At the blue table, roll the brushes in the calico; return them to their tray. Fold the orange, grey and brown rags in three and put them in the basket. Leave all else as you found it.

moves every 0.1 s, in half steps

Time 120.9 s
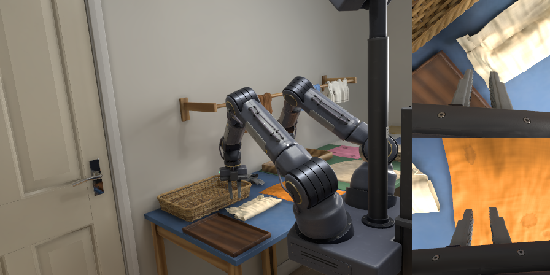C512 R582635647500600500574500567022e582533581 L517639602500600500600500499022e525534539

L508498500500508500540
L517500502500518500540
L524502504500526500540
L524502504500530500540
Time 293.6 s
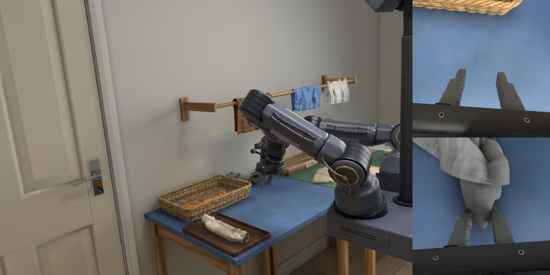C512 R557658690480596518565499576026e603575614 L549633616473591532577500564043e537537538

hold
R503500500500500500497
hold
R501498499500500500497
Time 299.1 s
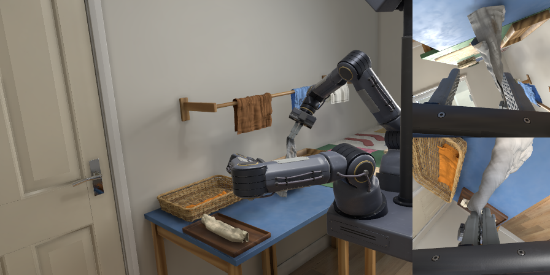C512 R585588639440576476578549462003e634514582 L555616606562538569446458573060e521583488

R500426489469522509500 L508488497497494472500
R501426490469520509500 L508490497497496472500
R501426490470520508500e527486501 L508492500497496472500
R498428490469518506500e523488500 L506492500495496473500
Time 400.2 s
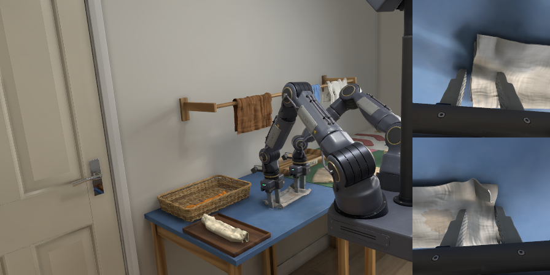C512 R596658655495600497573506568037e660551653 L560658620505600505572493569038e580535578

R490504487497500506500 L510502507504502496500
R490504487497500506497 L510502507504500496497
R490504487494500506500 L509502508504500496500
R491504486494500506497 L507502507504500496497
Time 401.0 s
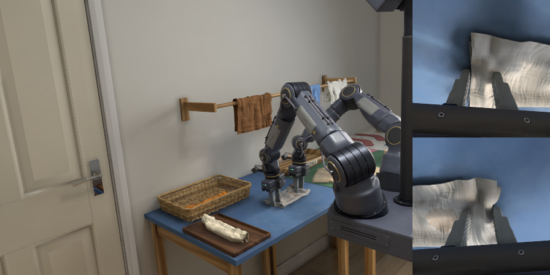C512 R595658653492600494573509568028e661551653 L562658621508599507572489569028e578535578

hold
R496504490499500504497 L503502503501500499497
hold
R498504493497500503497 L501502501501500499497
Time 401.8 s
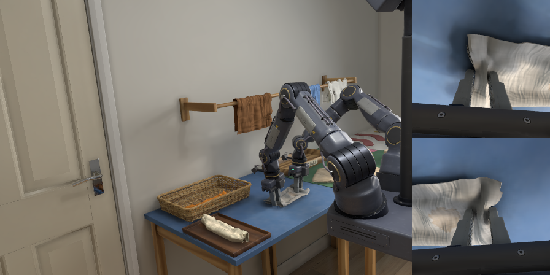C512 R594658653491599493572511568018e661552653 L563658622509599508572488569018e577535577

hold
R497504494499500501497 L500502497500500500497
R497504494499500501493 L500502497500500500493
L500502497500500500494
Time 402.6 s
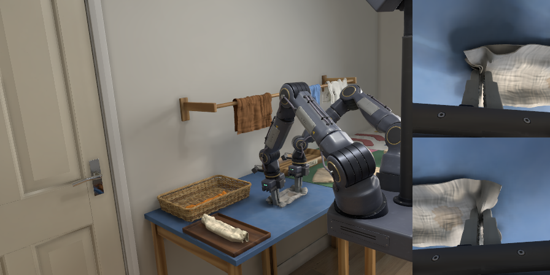C512 R594658652491599493572511568005e661552653 L563658622510599508572488568006e577535577

R500504497
hold
R500504497500500500497
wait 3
R500500497 L498498496
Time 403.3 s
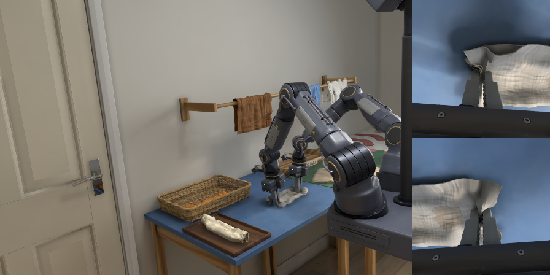C512 R594658652491599493572512568004e661552653 L563658622510599508572488568006e577535577

R500494497 L497494497
R500490497 L499490499500502500500
R500486497500502500500 L500484500
R500484497e498486493 L501482499
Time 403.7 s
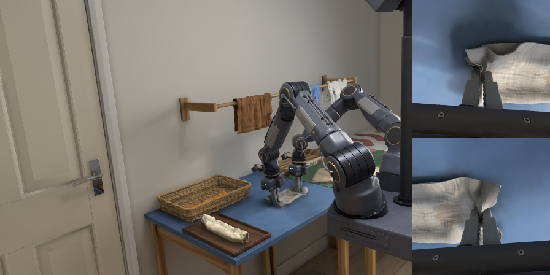C512 R594657652491599493573512568004e662551653 L563656622510599508573488568006e577534576

R500482497500502500500e498486493 L501482499501502501500
R500480497 L499482499
R501478496500502500500 L499478499
R501474496 L499474499500502500500
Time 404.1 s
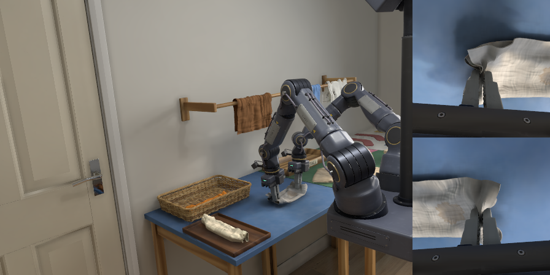C512 R594653652491599493574512567004e662548652 L562653622509599508573488567006e578532575

R501470496500504500500 L500470500
R501468496 L499468501500502500500
R503468494500504500500 L499468501500504500500
R503468494 L499470501
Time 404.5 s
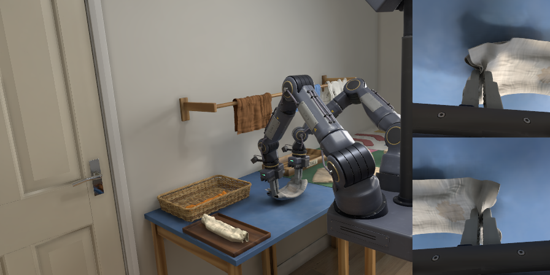C512 R594648651490599493575512565004e664544650 L562647623510599508574488566006e579528572

R501470496501502499500 L499472501500502500500
R501476496501502499500 L499474501500502500500
R501482496 L500480500
R501490499
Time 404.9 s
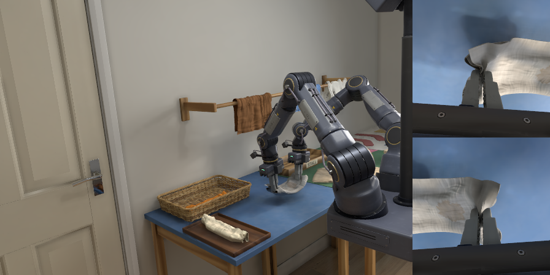C512 R594642651491599493576511564004e666541649 L562641623510599508576488564006e580526570

hold
R501498499 L499498499
R500498497
R500496497 L500496497501500501500
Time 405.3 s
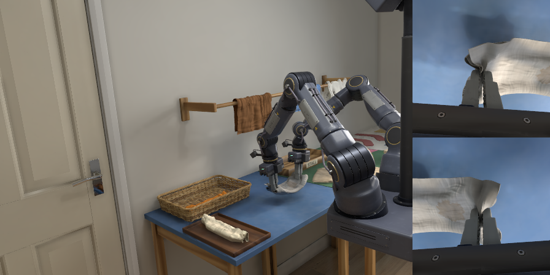C512 R595641651491599493576511564004e666541649 L562641623510599508576488564006e580526570

R500486500503502500500 L500488497503500503500
R501474501506502503500 L497474497503500506500e520486491
R501464501509500503500 L497464497504500507500
R501462499510500501500 L497462497504500507500
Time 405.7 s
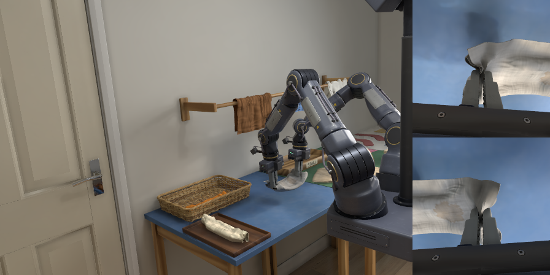C512 R595637651489599497576510564004e668538647 L562637623507599510576489564006e583523568

R500460500510500501500 L497462497504498510500
R499462501510500501500 L499464499504500510500
R500464500510500501500 L499462499504500507500
R499464499510500501500 L497464497504500507500
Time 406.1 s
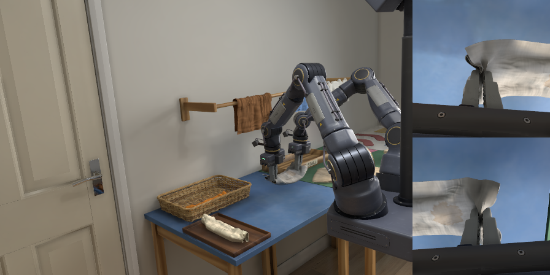C512 R594629652488599504576507564004e669532643 L561629623501599513577491564006e587518563

R497468497507502501500 L499468499504498507500
R499474499507502501500 L500476500503498506500
R499486499504500501500 L500486500
hold
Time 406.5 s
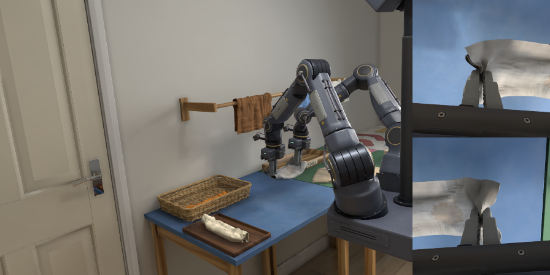C512 R594624652487599508577505564004e670529640 L561624623497599515576493564006e590516560

hold
R501500499
B500501500
B502506500
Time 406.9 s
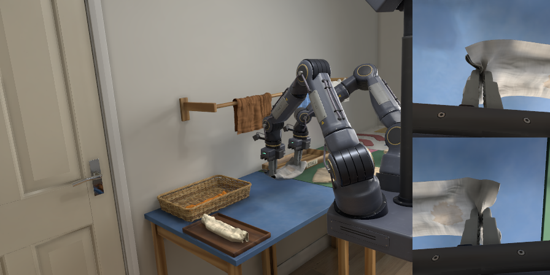C512 R594624652487599508577505564004e670529640 L561624623497599515576493564006e589516560

B504517500
B508530500
B510542500
B513552500
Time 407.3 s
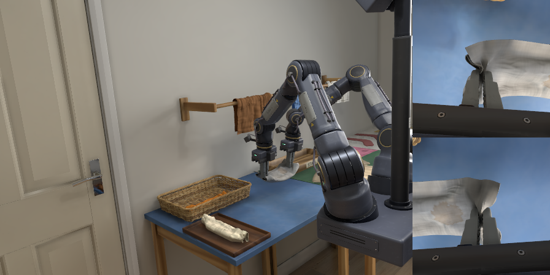C512 R581624646487599508577505564004e660529636 L548624617497599515576493564006e579516555

B515558500
B516562501
B516565501
B515563500
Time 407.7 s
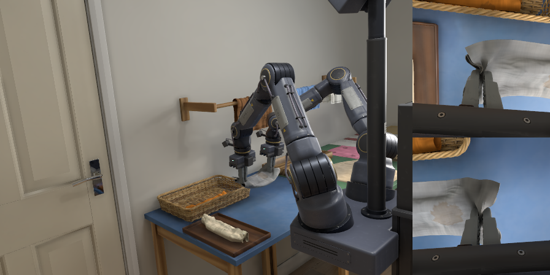C512 R557624634487599508576505564004e636529624 L523624606497599515576493564006e555516544

B515560500
L501498499 B514554500
B511545501
B509534500
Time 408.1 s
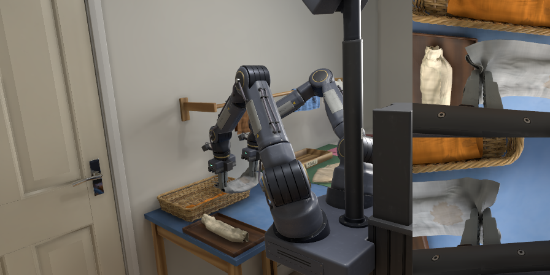C512 R537624624487599508576504564004e615529614 L503624596497599515576492564006e534516534

B505521500
B502509500
hold
hold
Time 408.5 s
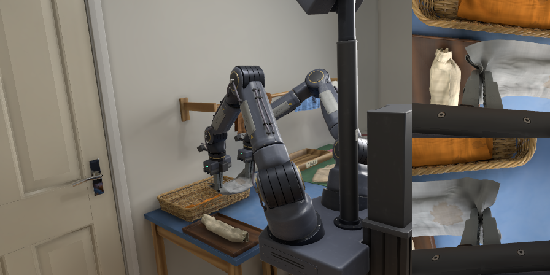C512 R534624623487599508576505564004e610529611 L500624594497599515576493564006e529516531

hold
hold
hold
hold
hold
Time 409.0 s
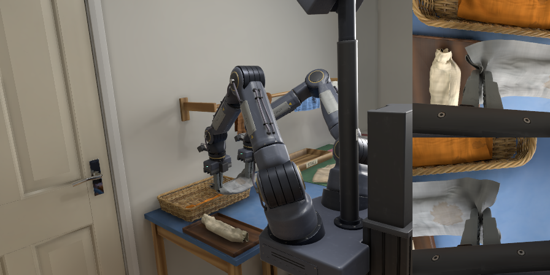C512 R534624623487599508576505564004e610529612 L500624594497599515576493564006e529516531

R485498513503500500500 L485498513501500501500
R467498529 L467498529
R453498543504500501500 L453500543501500501500
R449498548504500501500 L449500548503500503500
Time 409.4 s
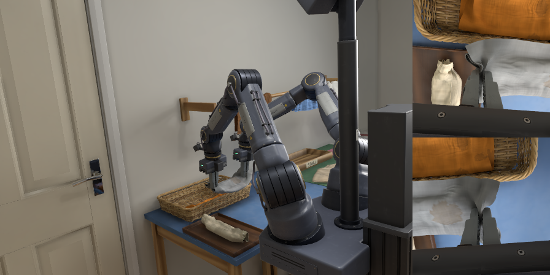C512 R528624628487599509576504564004e606533614 L494624600496599515576493564006e526519535

R447498549504500501500 L449498548
R449498548504500501500 L449498548504500501500
R444502549506500503500 L446504551504498501500
R444508549 L444508549504498504500
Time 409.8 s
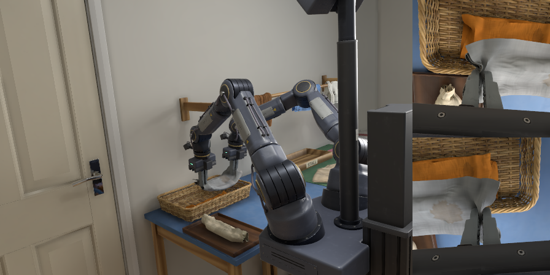C512 R516625639486598512576503565004e597540617 L483624611495598518576492564006e520527542

R454514542 L454512542503500503500
R467518532 L465518530
R482528516 L482528516
R493538507 L490538507
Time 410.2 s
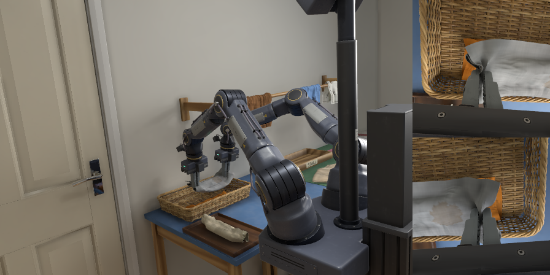C512 R509629646485598513576503565004e590547619 L476629618494598519576493564006e516534547

R497548503 L496548502500500500500
R500552503 L497552500499500499500
R503548500499500499500e483526506 L500548497
R504542498497500497500 L500542497499500499500
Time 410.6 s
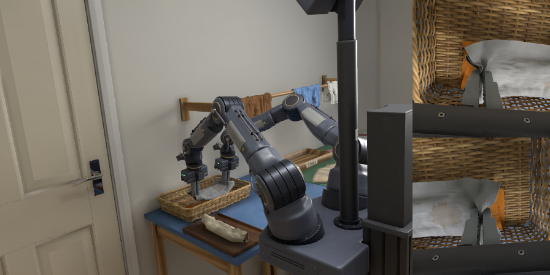C512 R509639647486598512576503565004e588553620 L475639618495598518576492564006e513540550

R503534497497500497500 L501536496497500497500
R503534497497500497500 L500534494497500497500
R503532500497500497500 L500532494497500497500
R504528498497500497500 L500528494496500499500
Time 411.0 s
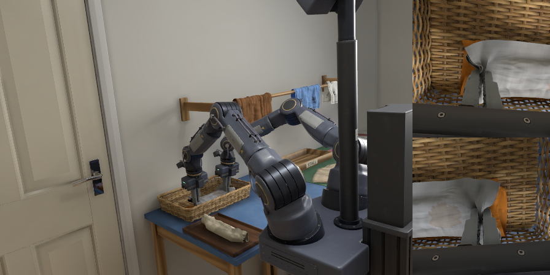C512 R509647647488599510576503565004e586557621 L475647618497599516576492564006e511545552

R504522498498500496500 L498522496496500499500
R503516497 L498516496
R501508499 L498510496499500499500
hold
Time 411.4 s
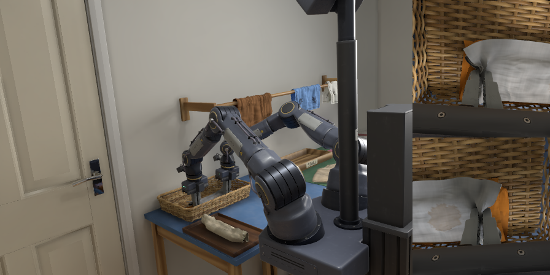C512 R509651646489599509576503565004e584560622 L475651617498599514576492564006e510548554

hold
hold
R504502498499502499500 L500502494
R504506498 L500506494499498501500
R504510498499500499500 L500510494496498502500
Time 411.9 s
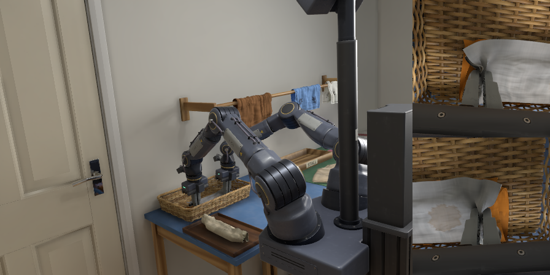C512 R509652646489599508577503564004e584561622 L475652617498599514576492564006e510549554

R504512498 L498510496
R504510498500500497500 L498510493
R504508498 L498506493499500501500
hold
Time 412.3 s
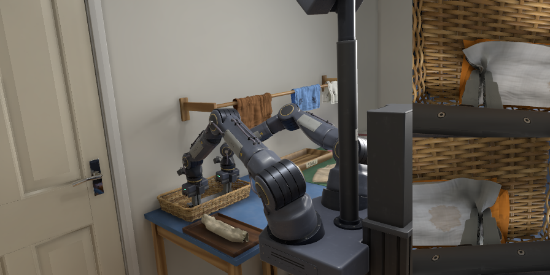C512 R509654646490599507576503564004e584562622 L475654617498599512576494565006e510550555

L498500496
hold
hold
R503498500500500500540 L497498494497500500540
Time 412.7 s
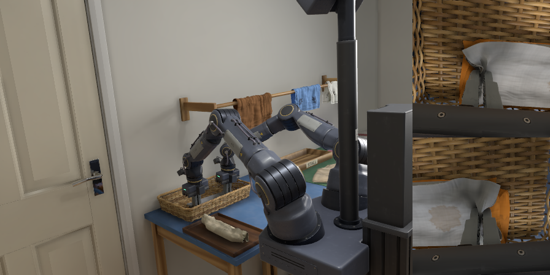C512 R509654646490599507576503565004e584562622 L475654617498599512576494564006e511551555

R504498501500500500540 L497498494497500500540
R504498501501502499540 L497500494499500501540
R504498501501502499540 L497498494501500501540
R504498501501500499540 L497498494500500500540
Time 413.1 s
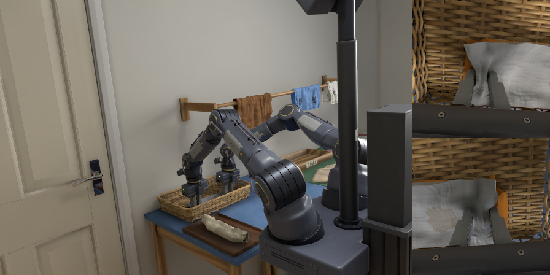C512 R510654647490599507577503564031e584563622 L474654616498599512576494564026e510551555

L501498499500500500531
R500496497500500500500
hold
hold
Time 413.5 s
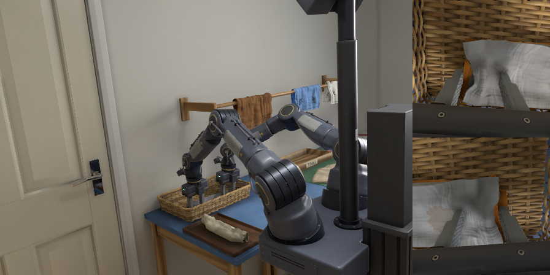C512 R510654646490599507577503564049e584562622 L475654616498599511576494564050e510551555

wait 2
R503500500 L500498497
R504500501 L497498494
R507498504 L494498492
R509498505503500500500 L493498490499500501500
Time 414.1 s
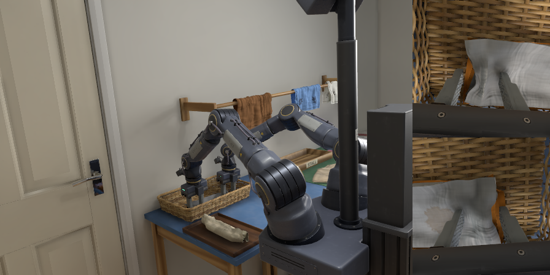C512 R511654647490599507577503564049e584563623 L474654616498599511576494564050e510550555

R513498507 L488498489
R514498508503500500500 L488498489497500503500
R511498508 L488498489
R509498505503500500500 L493498490
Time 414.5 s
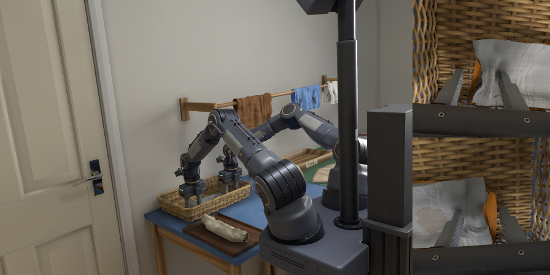C512 R513654649491599509577502564049e586562623 L471654614496599510577496564050e509550554

hold
hold
hold
R503500500500500500476 L500500497499498501476
R504500501 L498498496
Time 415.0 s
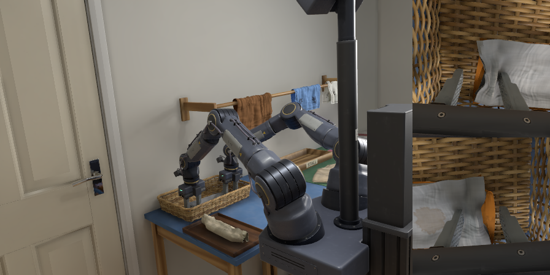C512 R513654650491599509577501564050e587561623 L471654613496599510576497564050e509550554

R504498501 L497498494500500500500
R504498501 L494498494
R509498503 L493500493
R510498504 L491498492
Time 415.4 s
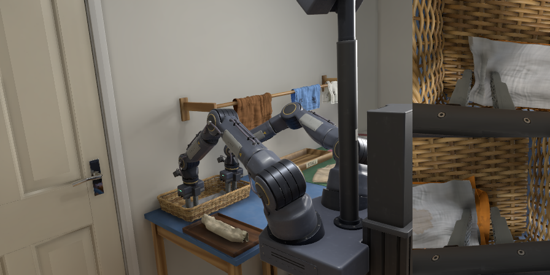C512 R515654650491599509577501564026e587561624 L470654613496599509576497565026e509550554

R509498505503500500500 L491498489500500503500e503502503
R509498505504500498500 L491498489
R509494503506500500500 L494496492
R506490500507500501500 L494490492501500501500
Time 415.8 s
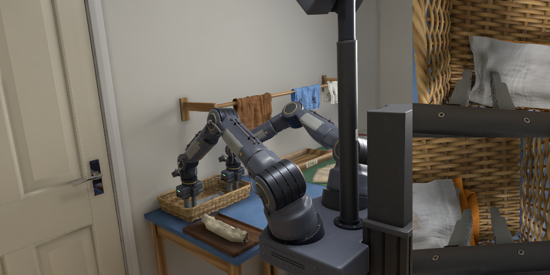C512 R516654652491599512577500564026e588560624 L468654611495599509576498565026e509549554

R503480497509500503500 L498482493503500503500
R500472492509500503500 L504472496504500504500
R495462487509500505500e504464487 L508462500506500506500
R493458482507500507500e501462484 L513458501506500506500
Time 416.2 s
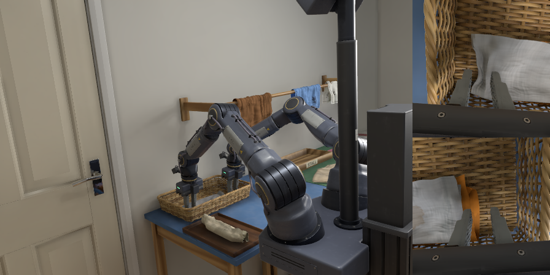C512 R516649651488598517577498564026e590554622 L469649610492599512576498565026e511544552

R491460483506500506500 L511460503506500506500
R493468485 L510468504506500503500
R496480490501500501500 L507482501
L503492500501500501500
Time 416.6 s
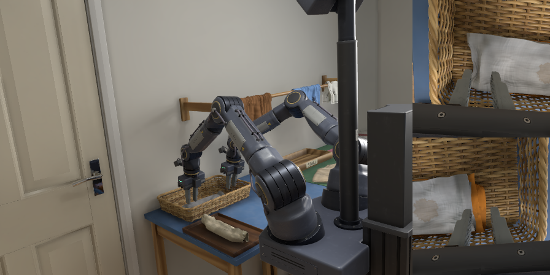C512 R515643648486597520577498564026e591549620 L470642611490598516576497565026e513539549

L501498499
hold
R501496496501500501508 L503496497500500500508
R504476487502502504500 L510476493504498501500
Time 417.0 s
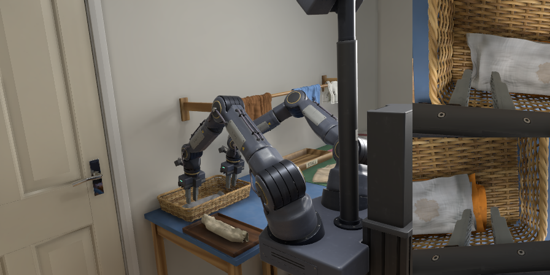C512 R515642648485597520577498564026e591548620 L470642611489598516576498564026e514539549

R509456476502504510500 L518456487509494505500
R515454467503506514500 L525454480514492508500
R519468466506510514500 L525468474514490508500
R523480464509514517500 L525480468517486508500
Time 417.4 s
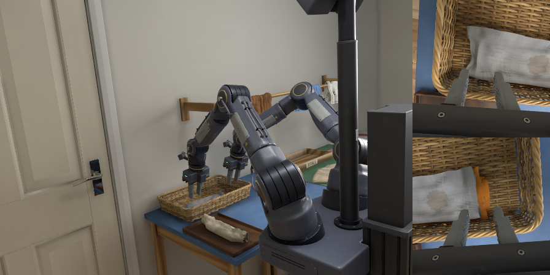C512 R517635642478595524580503560034e597540616 L475635608484596523573496568034e520529544

R526486461509516520500 L527486463523484508500
R530490457509518522500 L533490454526482508500
R530490457509520522500 L533490454527480506500
R529492458509520522500 L532492455527480504500
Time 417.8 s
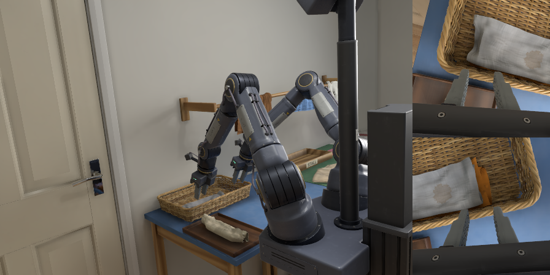C512 R523633634468589533585512551034e601529609 L481632600475590537564487576034e526520536

R527492463506518522500 L527492460524482504500
R523494467506516520500 L523492464521486504500
R518494476505512515500 L518494473517488502500
L511496486
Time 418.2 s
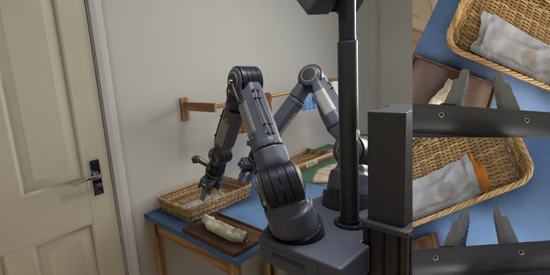C512 R528631628460582541588522542034e602524604 L486631593468582547556477579034e527516531

R504498496500504503500e497496497
hold
L500500497
hold
